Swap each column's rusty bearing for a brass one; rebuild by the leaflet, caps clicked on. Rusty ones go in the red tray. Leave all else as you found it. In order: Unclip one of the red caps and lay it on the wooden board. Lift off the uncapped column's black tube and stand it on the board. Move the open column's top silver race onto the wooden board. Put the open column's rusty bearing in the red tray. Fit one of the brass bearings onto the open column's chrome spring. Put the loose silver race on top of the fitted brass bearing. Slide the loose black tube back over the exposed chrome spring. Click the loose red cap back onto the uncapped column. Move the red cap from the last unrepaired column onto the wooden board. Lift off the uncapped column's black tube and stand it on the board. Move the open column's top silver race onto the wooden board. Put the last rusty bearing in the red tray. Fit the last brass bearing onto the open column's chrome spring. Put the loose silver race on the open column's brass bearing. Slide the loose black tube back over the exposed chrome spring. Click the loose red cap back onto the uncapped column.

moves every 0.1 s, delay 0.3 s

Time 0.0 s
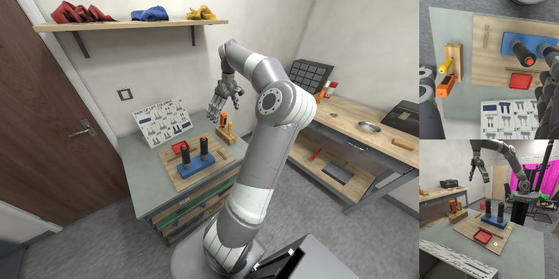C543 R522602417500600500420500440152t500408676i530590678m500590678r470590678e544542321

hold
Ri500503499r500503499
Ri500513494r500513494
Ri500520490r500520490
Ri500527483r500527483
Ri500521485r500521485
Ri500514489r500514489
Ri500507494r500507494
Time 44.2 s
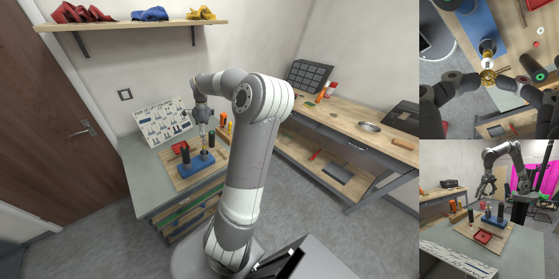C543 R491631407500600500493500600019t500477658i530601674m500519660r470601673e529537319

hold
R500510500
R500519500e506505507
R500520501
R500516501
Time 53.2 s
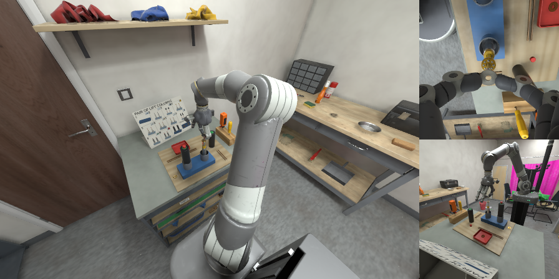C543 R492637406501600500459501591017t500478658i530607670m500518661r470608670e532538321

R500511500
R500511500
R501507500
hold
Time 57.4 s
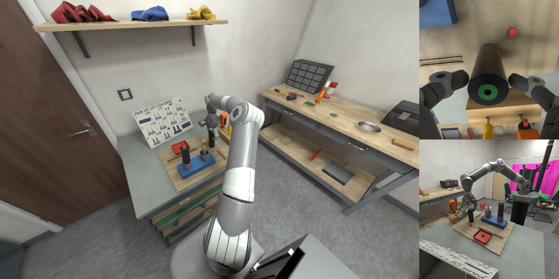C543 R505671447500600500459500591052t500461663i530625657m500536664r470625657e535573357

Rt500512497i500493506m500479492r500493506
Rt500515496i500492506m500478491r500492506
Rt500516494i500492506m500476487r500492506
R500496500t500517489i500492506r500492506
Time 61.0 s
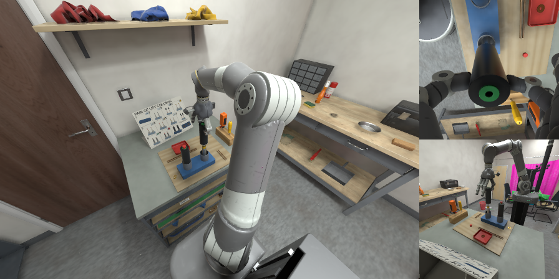C543 R492627406498600503459497591042t500465659i530598676m500531661r470598676e530535316

R500523499
R500516499
R500507499
hold
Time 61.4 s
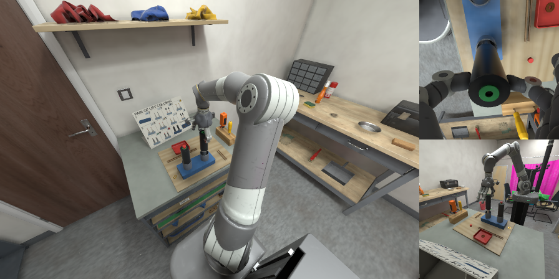C543 R492640406498600503459497591042t500465659i530598676m500531661r470598676e532537319

hold
R500498500
hold
R500501500
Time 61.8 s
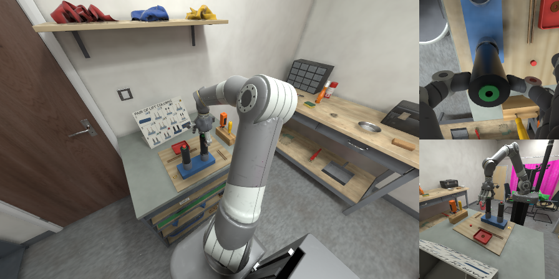C543 R492645406498600503459496591042t500465659i530598676m500531661r470598676e532538321

R500505500501500501500
R500508500
R501508499
R500508499
R500507500
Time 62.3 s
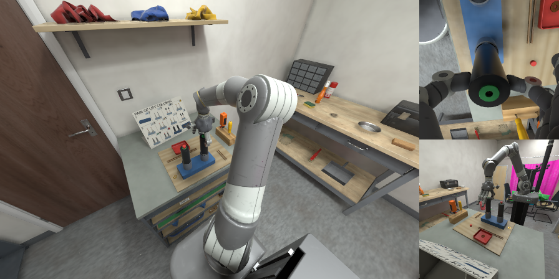C543 R492646406497600504459495591042t500465659i530598676m500531661r470598676e532538321

R500506500
R500506500
R500504499
hold
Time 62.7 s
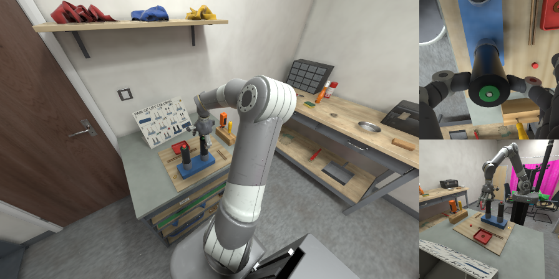C543 R492651406497600504459495591042t500465659i530598676m500531661r470598676e533539323

Rt500515494i500500499m500475487r500500499
hold
Ri500499500r500499500
R500501500t500508498m500486495
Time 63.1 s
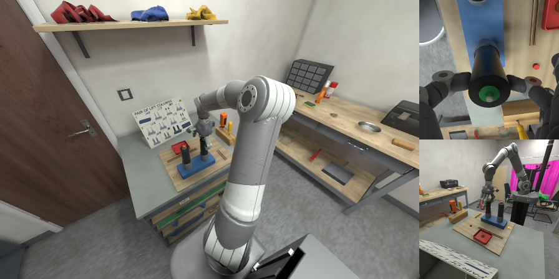C543 R492653406497600504459495591042t500466658i530598676m500531661r470598676e533540324

Rt500501500i500500501m500499501r500500501
Rt500498500m500501500
Rt500497500m500502500
Rt500496501m500502500
Rt500495505i500508496m500506506r500508496
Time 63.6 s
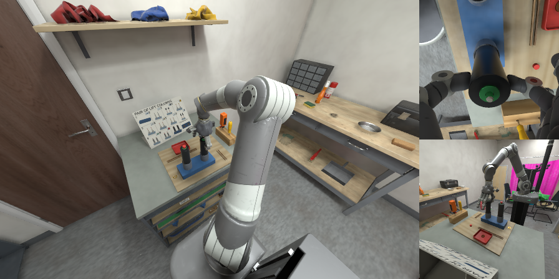C543 R492652407497600504459495591044t500465659i530598676m500533661r470598676e533540324

Rt500495506i500513492m500506506r500513492
Rt500498504i500513492m500503504r500512492
Rt500500501i500516488r500516488
Rr500513490
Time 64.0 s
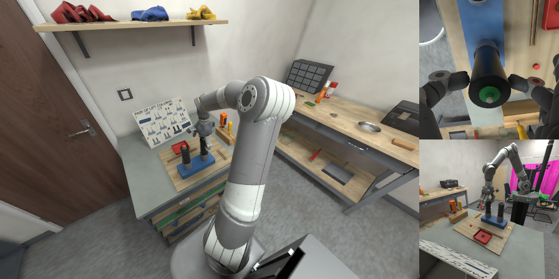C543 R492653406497600504459495591054t500460662i530602674m500538665r470602674e533540324

R500495500t500501499i500511491r500512491e503500499
R500486500i500507494
R501478500r500504497
R500473500
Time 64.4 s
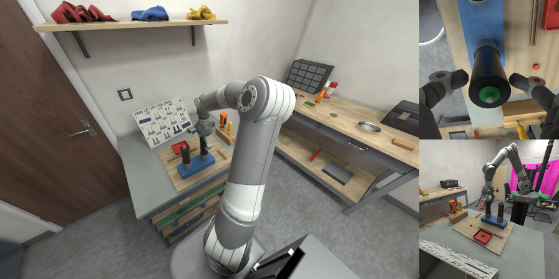C543 R492653406497600504459495591057t500458665i530619662m500539667r470619661e533540324

R501475502i500501499
R503482506
R507490515m500500499
R511496526499500500500
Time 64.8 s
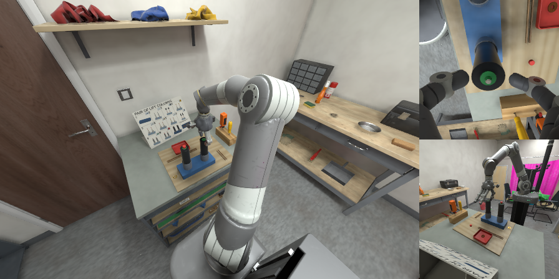C543 R492643407497600505459495591056t500459664i530624657m500539667r470624657e532538320

R514503535
R514511541499500499500
R510519541e505529539
R503527538500500499500e502531538
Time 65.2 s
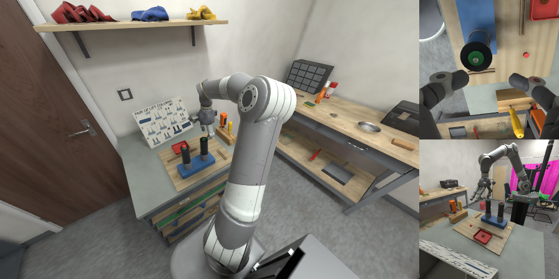C543 R496639415497600504459495591056t500459664i530624657m500539666r470624658e533540323

R497534534500500499500
R491538530
R488539527501500499500
R486540525501500499500
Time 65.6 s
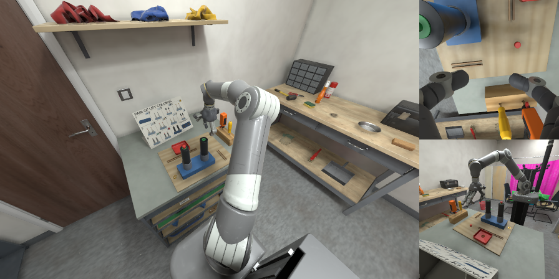C543 R499648432498600501459498591056t500459664i530625657m500539666r470624658e535552340

R486541523
R486543521500500500500
R487542518e489535521
R489541515501499499500e491533518
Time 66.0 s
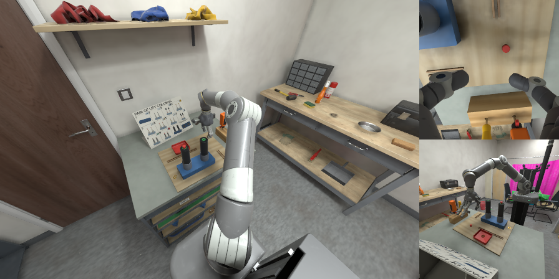C543 R494666444499600500459499591056t500459664i530625657m500539666r470624658e530567354

R492533510
R495524505501500500500
R498514502
hold
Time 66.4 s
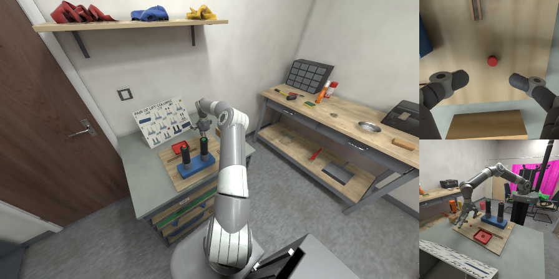C543 R489684451500600499459501591056t500459664i530625657m500539666r470624658e524583364

R500501500
hold
hold
R499508500t500508494m500491494
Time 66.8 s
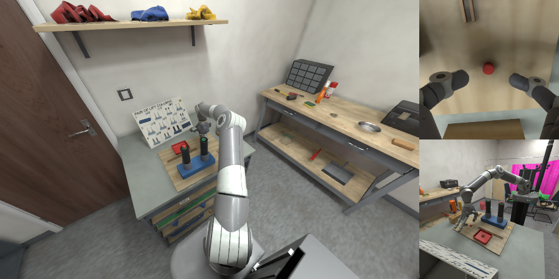C543 R489689452500600500459500591056t500459664i530625657m500539666r470624658e523588366

R499516500t500512494m500487494
R500516500m500489496
R500510500m500494499
R500505500t500503500m500495500
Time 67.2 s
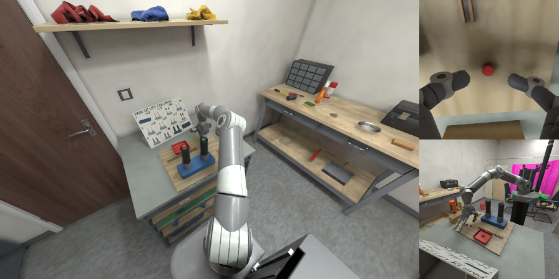C543 R489692453500600500459500591047t500463661i530625657m500534662r470624658e523588366

Rt500502501m500495500
R500500500t500503501m500500499
Rt500506499i500498502m500496498r500499500
Rt500503500i500501500m500499500r500501499
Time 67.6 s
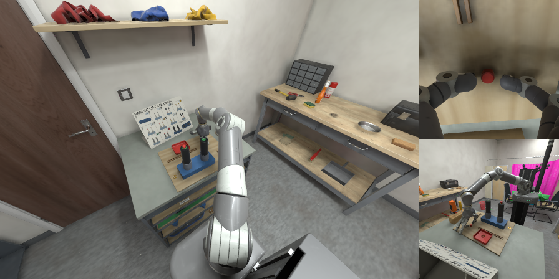C543 R489696453500600500459500591030t500471657i530625657m500525660r470624658e523591367

Rt500501499i500499501m500496499r500501499
Rt500505497i500495504m500489496r500499500
Rt500504500i500500499m500496501r500503497
Ri500504496m500497502
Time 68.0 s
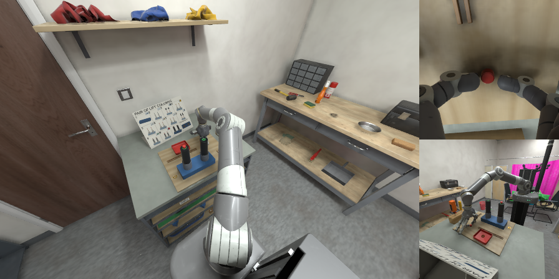C543 R489696453500600500459500591023t500475658i530625657m500522659r470621660e523591367

Rt500503502m500498503
Rt500503501m500496501
Rt500504500m500495500
Rt500502499i500504496m500497498r500503497
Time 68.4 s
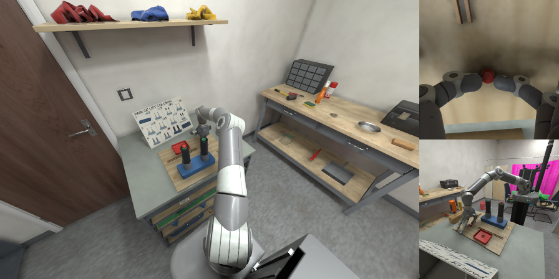C543 R489696453500600500459500591014t500479657i530619662m500516660r470620661e523591367

Rt500503497i500499500m500495496r500499501
Ri500496503r500496503
Rt500504498i500496503m500493497r500495504
Ri500498501r500494504
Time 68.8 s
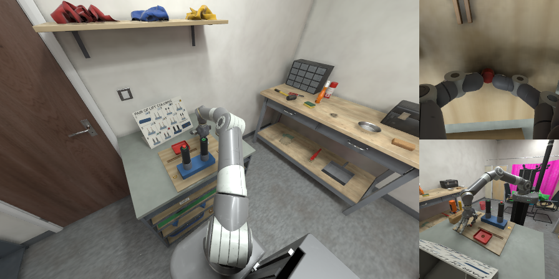C543 R489696453500600500459500591011t500480659i530619662m500515661r470620661e523591367

R500498500i500499500r500493505
R500493500
R500486499r500494504
R500479497
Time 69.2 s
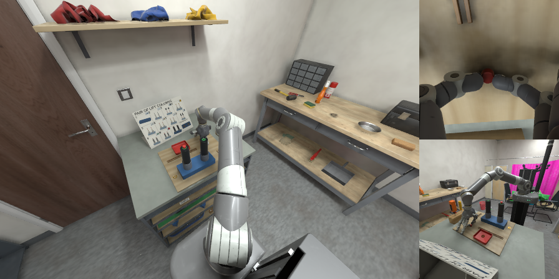C543 R489696453500600500459500591011t500480658i530609670m500514661r470613666e523591367

R500469495
R501460492i500505496r500497501
R501455487e507471485
R501454485r500497502e508470483
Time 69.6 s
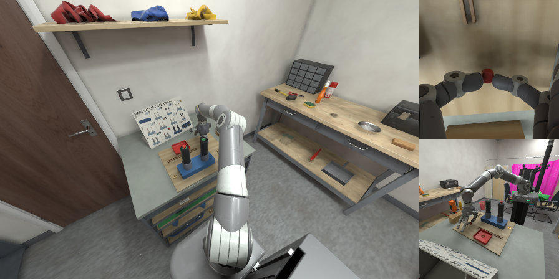C543 R489689452500600500459500591011t500480658i530605672m500514661r470607670e523587366

R502454483r500495502e505470482
R502455481e504470480
R501456478e504470478
R502458475e504470476
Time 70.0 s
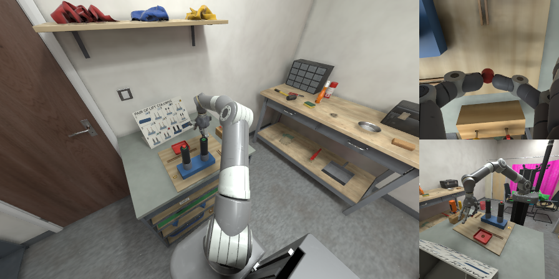C543 R489669446500600501459499591011t500480658i530605672m500514661r470604672e525574359

R502460472e504470473
R502462469e504471471
R502465466e504471468
R503469463e503471465
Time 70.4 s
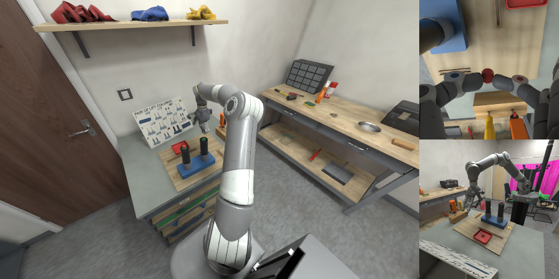C543 R490650436500600501459499591011t500480658i530605672m500514661r470599674e528560349

R503475461e502473464
R503482460
R502490465
R502497475
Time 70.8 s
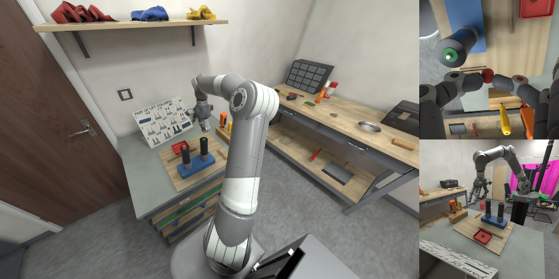C543 R491635421500600501459499591011t500480658i530605672m500514661r470599674e530546334

R501501487
R501502495
hold
R500500500
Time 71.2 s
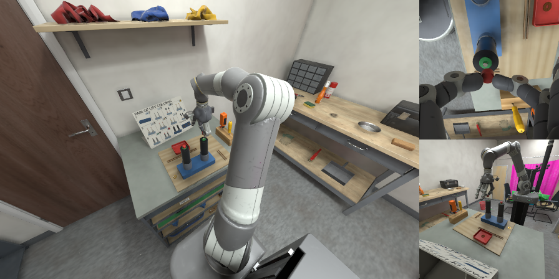C543 R492631407500600501459499591011t500480658i530605672m500514661r470599674e529537320

hold
R500505501t500508496i500508495m500488493r500504499
R500513501t500513493m500481488
R500517500t500516491i500505496m500476484r500499500
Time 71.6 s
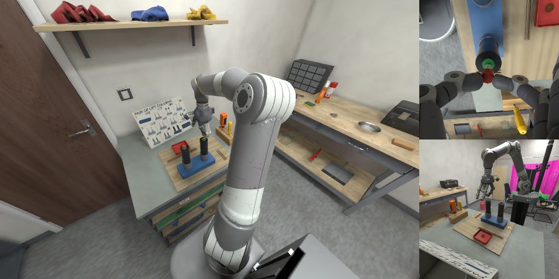C543 R492632407500600500459500591011t500480658i530605672m500514661r470599674e529537319

R500514500i500501499r500496502
R500511500m500475484r500495502
R500510500t500516490i500502499r500495502
R500509500r500496502
